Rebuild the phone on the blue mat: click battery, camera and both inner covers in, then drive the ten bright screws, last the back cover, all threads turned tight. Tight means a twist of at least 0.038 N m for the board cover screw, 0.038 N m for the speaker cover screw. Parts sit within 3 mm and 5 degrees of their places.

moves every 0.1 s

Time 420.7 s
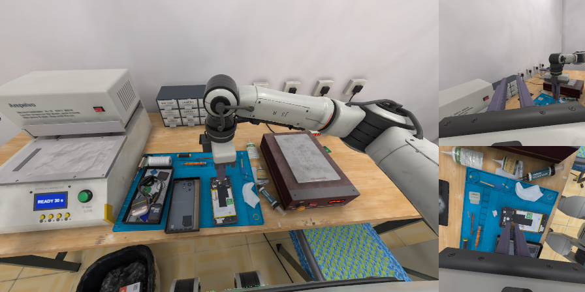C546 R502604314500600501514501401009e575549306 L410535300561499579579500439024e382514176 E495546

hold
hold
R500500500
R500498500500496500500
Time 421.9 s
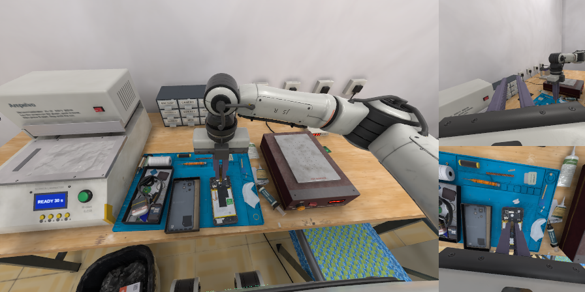C546 R502603314500600500599500515009e576547306 L410535300561499579579500439024e382514176 E495546

R501500501500442500500
R500500500500442500500
R500500500500441500500
R500500500500441500500
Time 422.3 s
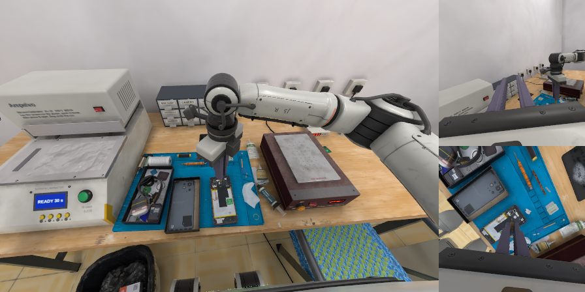C546 R502603314500600500551500586009e576546306 L410535300561499579579500439024e382514176 E495546

R500500501500442500500
R500500501500442500500
R500500500500441500500
R500500500500441500500
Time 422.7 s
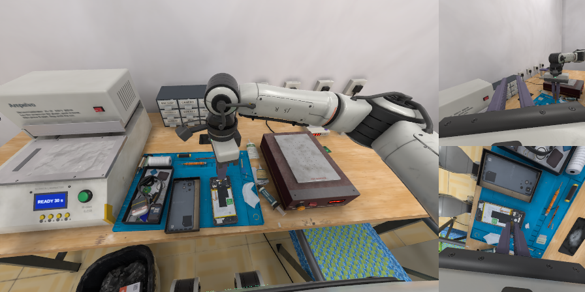C546 R502603314500600500475500597009e576545306 L410535300561499579579500439024e382514176 E495546

R500500501500442500500
R500500501500442500500
R500500500500442500500
R500500500500442500500
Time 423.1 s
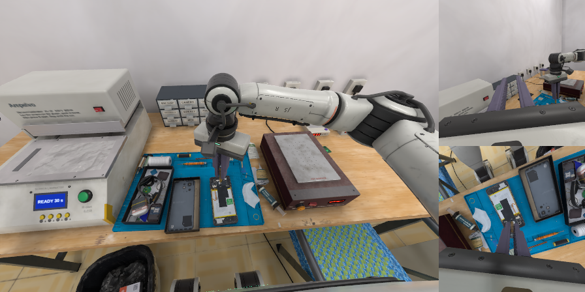C546 R502603314500600500405500532009e576545306 L410535300561499579579500439024e382514176 E495546

R499499500500441500500
R499500500500445500500
R500502499500466499500
R500503499500493500500
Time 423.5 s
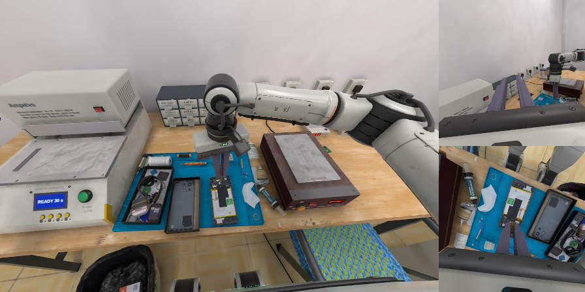C546 R502604314500600500405500470009e576544306 L410535300561499579579500439024e382514176 E495546

R500502500500523500500
R501502500500547500500
R501502500500557500500
R501502500500559500500
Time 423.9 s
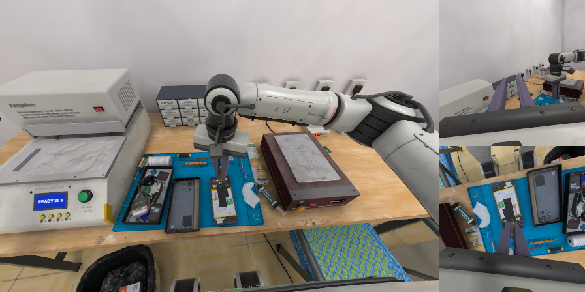C546 R502604314500600500407500537009e576545306 L410535300561499579579500439024e382514176 E495546

R501502500500560500500
R501502500500560500500
R501502500500559500500
R500502500500559500500
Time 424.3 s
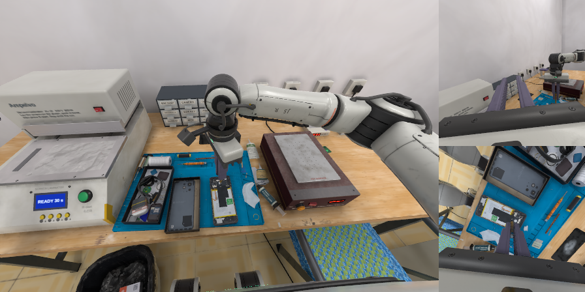C546 R502604314500600500470500595009e576546306 L410535300561499579579500439024e382514176 E495546

R500502499500560500500
R500502499500560500500
R500502499500560500500
R500502500500560500500
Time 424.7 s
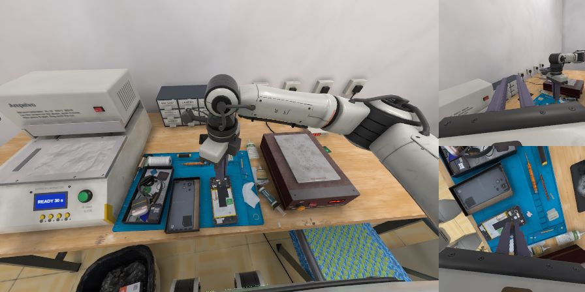C546 R502604314500600500556500583009e576547306 L410535300561499579579500439024e382514176 E495546

R500502500500559500500
R499502500500559500500
R499502500500560500500
R499502500500560500500
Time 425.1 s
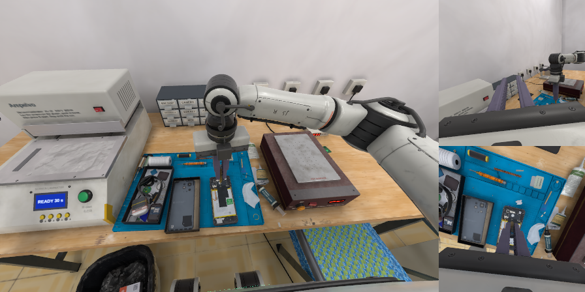C546 R502604314500600500598500520009e575548306 L410535300561499579579500439024e382514176 E495546

R500502500500560500500
R500502500500560500500
R500502500500559500500
R500502500500559500500
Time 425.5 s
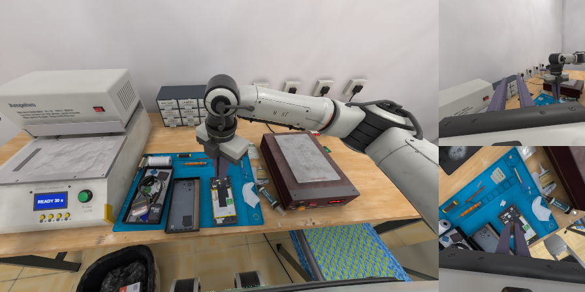C546 R502604314500600500570500429009e575549306 L410535300561499579579500439024e382514176 E495546

R500502500500560500500e500500500
R500502500500556500500
R500502500500535500500
R500502500500513500500
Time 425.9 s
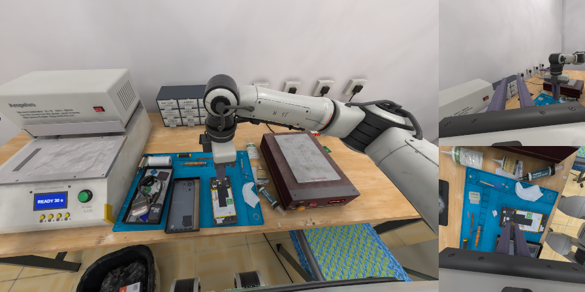C546 R501604314500600500514500401009e575549306 L410535300561499579579500439024e382514176 E495546

hold
hold
R500500500
R500498501500497500500
R500498501500476500500
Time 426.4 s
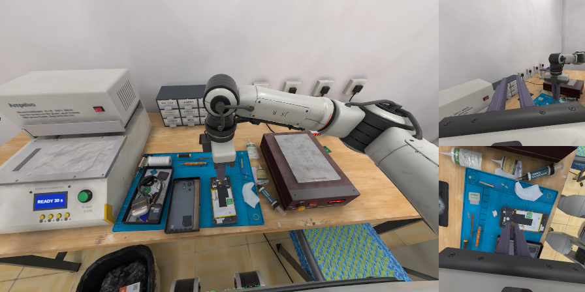C546 R501603314500600500515500401009e575549306 L410535300561499579579500439024e382514176 E495546

R500499500500453500500
R500500499500444500500
R500500500500442500500
R500500500500442500500
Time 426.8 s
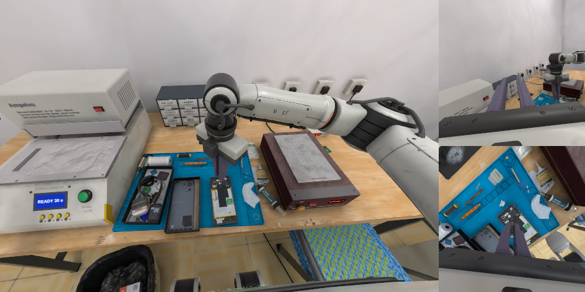C546 R501603314500600500574500432009e575548306 L410535300561499579579500439024e382514176 E495546

R501500500500442500500
R501500500500441500500
R500500500500441500500
R500500500500442500500
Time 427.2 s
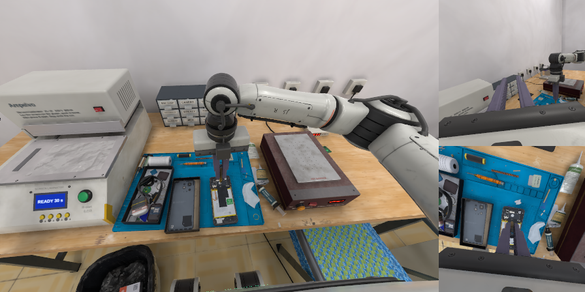C546 R502603314500600500597500526009e576547306 L410535300561499579579500439024e382514176 E495546

R501500500500442500500
R501500501500441500500
R500500501500441500500
R500500500499442500500
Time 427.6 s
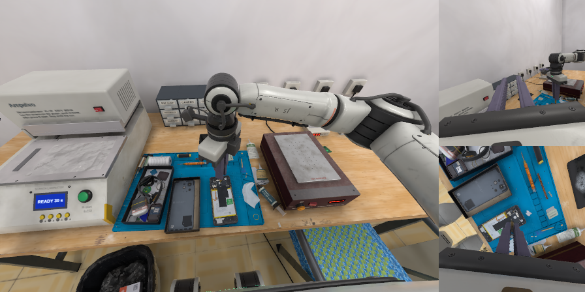C546 R502603314500600500541500591009e576546306 L410535300561499579579500439024e382514176 E495546

R500500500500442500500
R500500501500442500500
R500500501500442500500
R499500500500441500500
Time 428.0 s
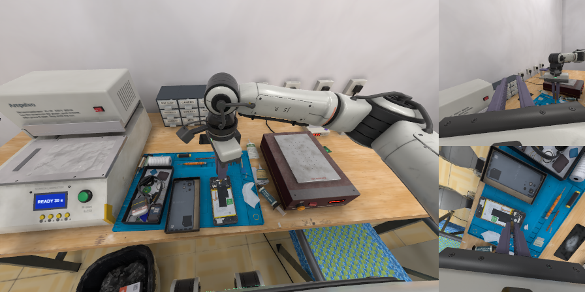C546 R502603314500600500455500589009e576545306 L410535300561499579579500439024e382514176 E495546

R500500500500441500500
R500500500500442500500
R500500500500442500500
R499500500500441500500
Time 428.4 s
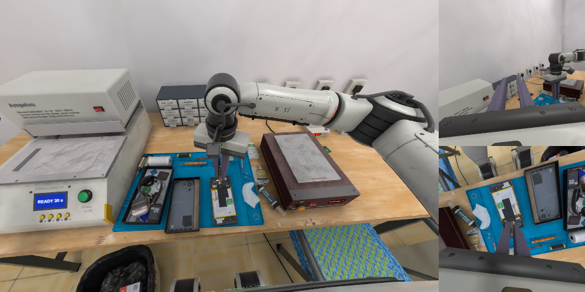C546 R502603314500600500402500521009e576544306 L410535300561499579579500439024e382514176 E495546

R499500500500445500500
R500502500500466500500
R501503499500493500500
R501502499500523500500
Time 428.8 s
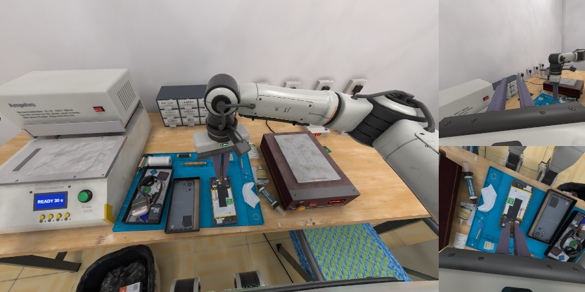C546 R502604314500600500405500470009e576544306 L410535300561499579579500439024e382514176 E495546

R500502500500547499500
R500502500500557500500
R501502500500559500500
R501502500500560500500
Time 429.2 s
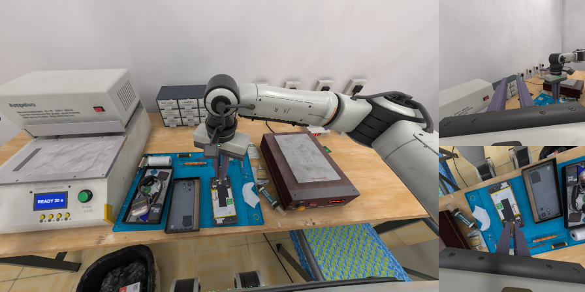C546 R502604314500600500412500547009e576545306 L410535300561499579579500439024e382514176 E495546

R501502500500560500500
R500502499500560500500
R500502499500560500500
R500502499500559500500
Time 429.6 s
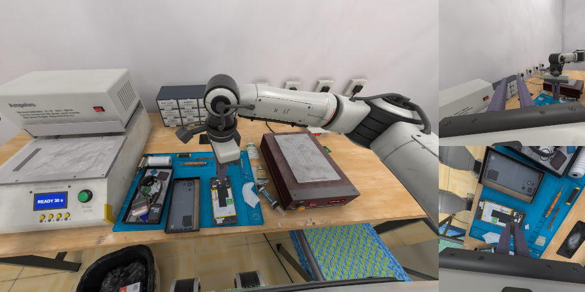C546 R502604314500600500481500598009e576546306 L410535300561499579579500439024e382514176 E495546

R500502500500559501500
R500502500500560501500
R500502500500560500500
R500502499499560500500
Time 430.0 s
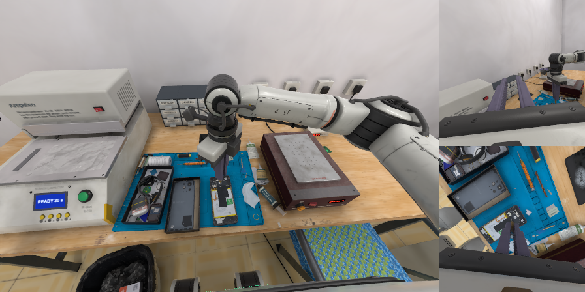C546 R502604314500600500564500577009e576547306 L410535300561499579579500439024e382514176 E495546

R500502499500560500500
R500502499500559500500
R500502500500559500500
R500502500499560500500
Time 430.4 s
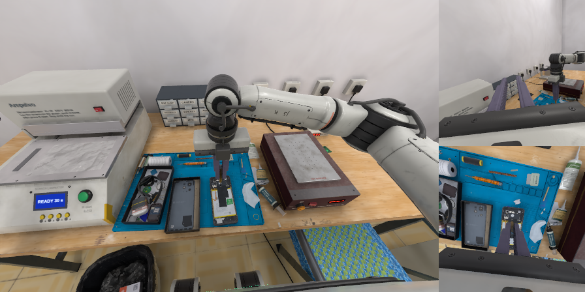C546 R502604314500600500600500498009e576548306 L410535300561499579579500439024e382514176 E495546

R500502500499560500500
R500502500500559500500
R500502500500559499500
R500502500500560500500
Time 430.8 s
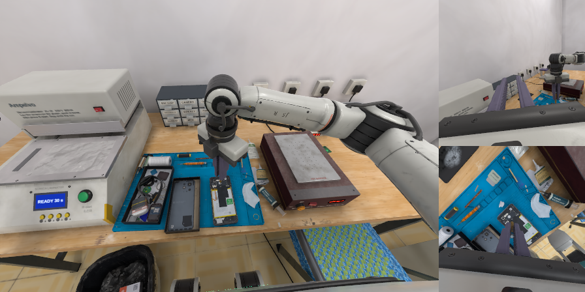C546 R502604314499600500570501429009e575550306 L410535300561499579579500439024e382514176 E495546

R500502500500556500500
R500502500499535500500
R500502500499513500500
hold
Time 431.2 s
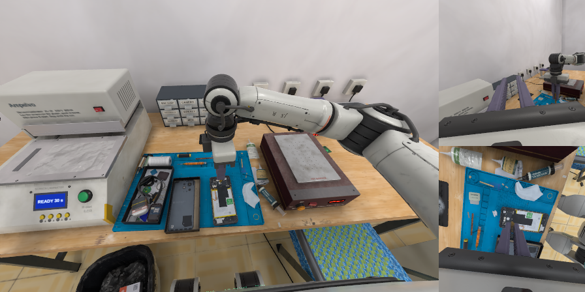C546 R501604314500600500513500401009e575551306 L410535300561499579579500439024e382514176 E495546

hold
R500500500
R500498500500497500500
R500498500500476500500
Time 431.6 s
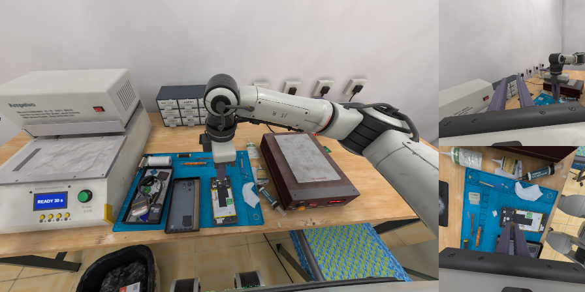C546 R502603314500600500514500401009e575550306 L410535300561499579579500439024e382514176 E495546

R500499500500453500500
R500500500500444500500
R500500500500442500500
R500500500500442500500
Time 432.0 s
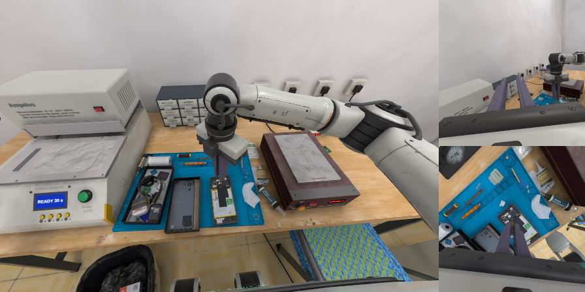C546 R501603314500600500581500441009e575549306 L410535300561499579579500439024e382514176 E495546

R501500500500442500500
R501500500500442500500
R501500500500441500500
R500500500500441500500
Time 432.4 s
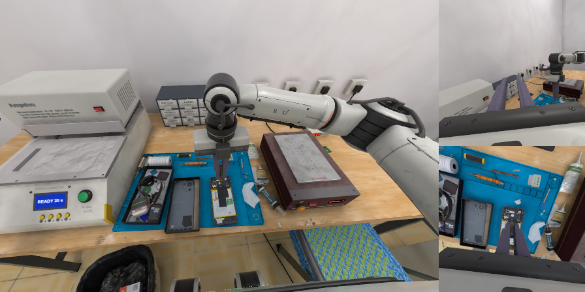C546 R502603314500600500597500526009e575548306 L410535300561499579579500439024e382514176 E495546

R500500500500442501500
R500500500500442501500
R501500501500441500500
R500500501500441500500
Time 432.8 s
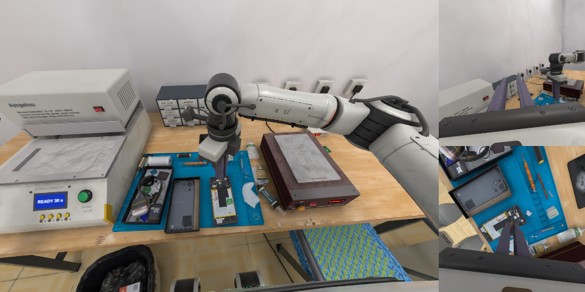C546 R502603314500600500541500591009e576547306 L410535300561499579579500439024e382514176 E495546

R500500500500442500500
R500500500500442500500
R500500500500442500500
R500500500500441500500
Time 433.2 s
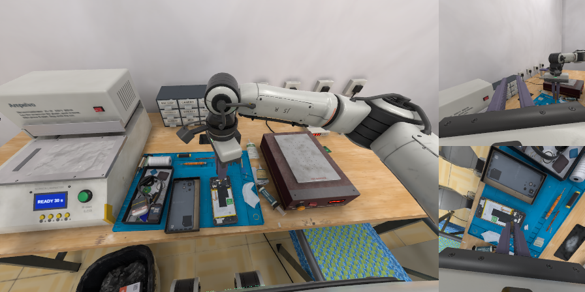C546 R502603314500600500465500594009e576546306 L410535300561499579579500439024e382514176 E495546

R500500501500441500500
R499500501500442500500
R499500500500442500500
R499500500500441500500
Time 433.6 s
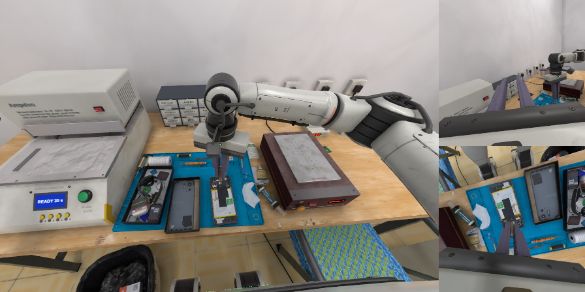C546 R502603314500600500402500521009e576545306 L410535300561499579579500439024e382514176 E495546

R500500500500446500500
R500501500500467500500
R501503499501492500500
R501503499500523500500
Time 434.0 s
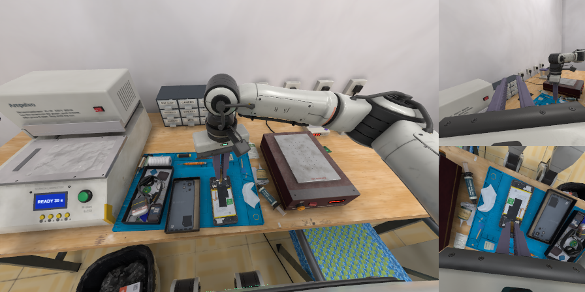C546 R502604314500600500404500471009e576545306 L410535300561499579579500439024e382514176 E495546

R501502500500547500500
R501502500500557500500
R500502500500559500500
R500502500499559500500
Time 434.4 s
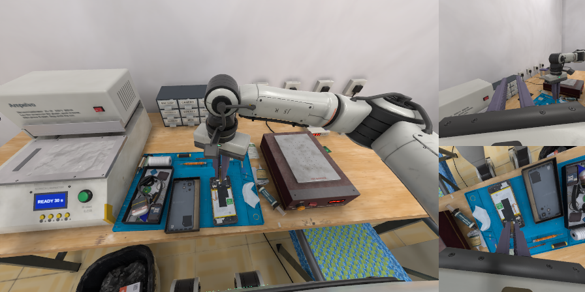C546 R502604314500600501412500547009e576546306 L410535300561499579579500439024e382514176 E495546

R500502499499560500500
R501502499500560500500
R501502499500559500500
R500502499500559500500
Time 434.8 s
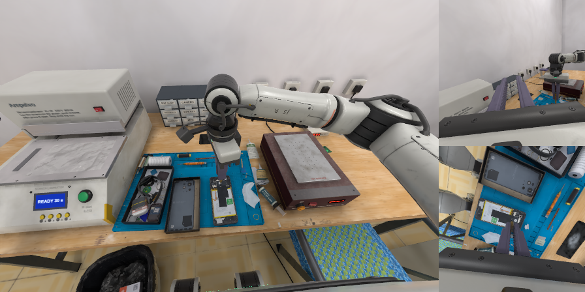C546 R502604314500600500481500598009e576547306 L410535300561499579579500439024e382514176 E495546

R500502499500560500500
R500502499500560500500
R500502499499560500500
R500502500499560500500
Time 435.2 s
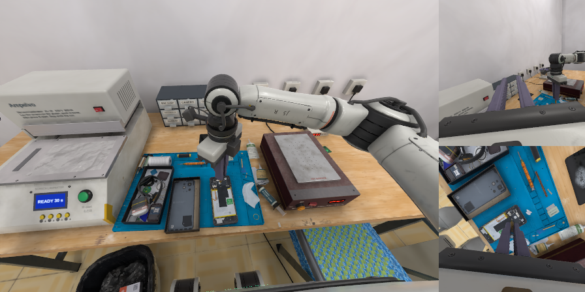C546 R502604314500600500564500576009e576548306 L410535300561499579579500439024e382514176 E495546

R500502500500559500500
R500502499500559500500
R500502499500560500500
R500502500500560500500
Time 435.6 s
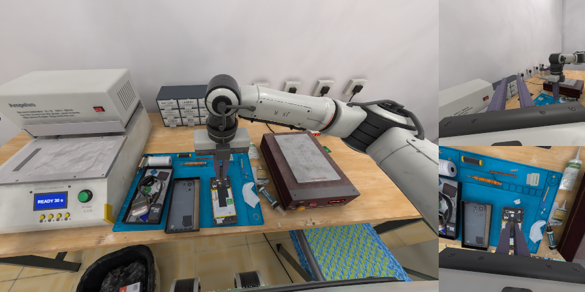C546 R502604314499600500600501498009e576549306 L410535300561499579579500439024e382514176 E495546

R499502500500560500500
R499502500499560500500e498495501
R500502500499559500500e501489501
R501502500500560500500
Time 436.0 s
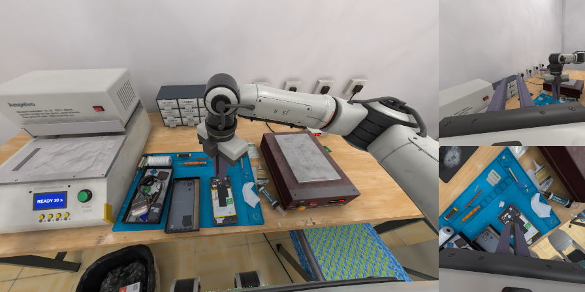C546 R501603314500600500570500428009e576547306 L410534300561499579579500439024e382514176 E495546

R501502500500556500500
R500502500499535500500
hold
hold
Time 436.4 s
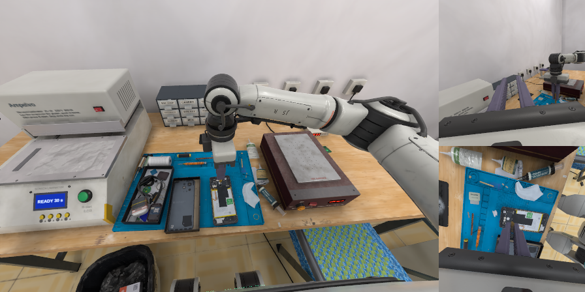C546 R501603314500600500514500401009e576547306 L410535300561499579579500439024e382514176 E495546

R500502499500501500500
hold
hold
R500499499500493500500
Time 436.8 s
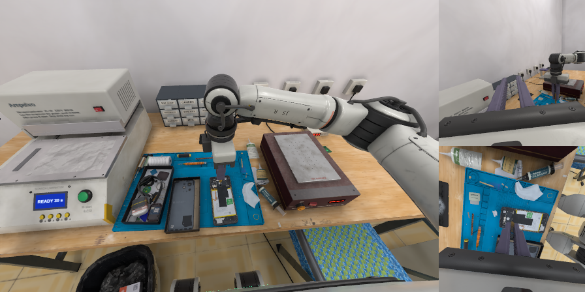C546 R501603314500600500513501401009e576547306 L410535300561499579579500439024e382514176 E495546

R500496500500484500500
R498489505500478500500
R496484511500472500500
R493489518500462500500
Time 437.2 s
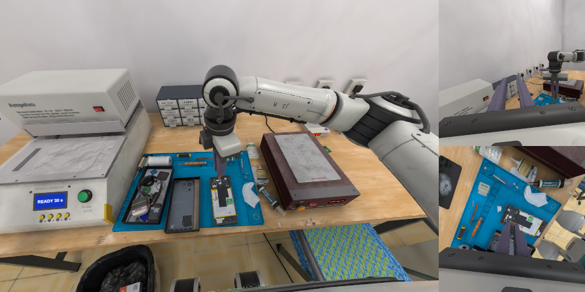C546 R501599316500600500545500410009e574545307 L410535300561499579579500439024e382514176 E495546

R491496523500452500500
R490500525500447500500
R490500525501446500500
R490500525501446500500
